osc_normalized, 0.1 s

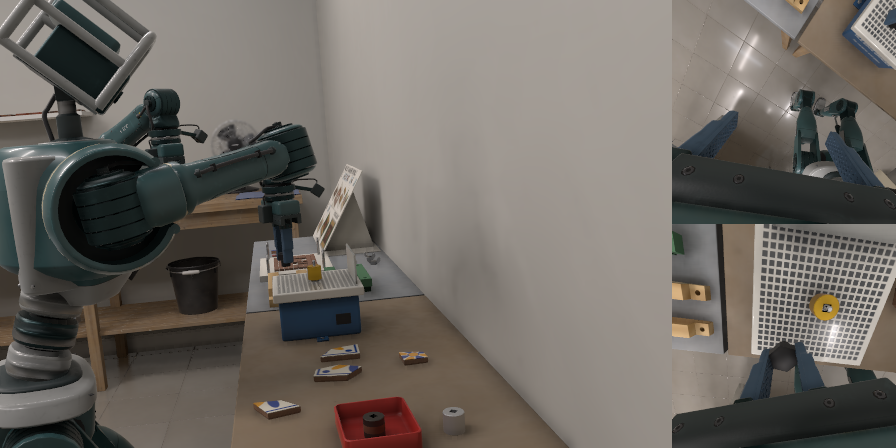R 437 142 151, 0 0 -100, -2 -100 0, 28. L 252 308 285, 0 0 -100, 0 -100 0, 110. Base. Camera -93 -1206 422, 43 89 -14, 89 -45 -8

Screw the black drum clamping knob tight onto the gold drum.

[0.026, -0.038, 0.046, 0.001, -0.001, 0.165, 1.00, 0.000, 0.000, 0.000, 0.000, 0.000, 0.000, -1.00, 0.000, 0.000, 0.000]
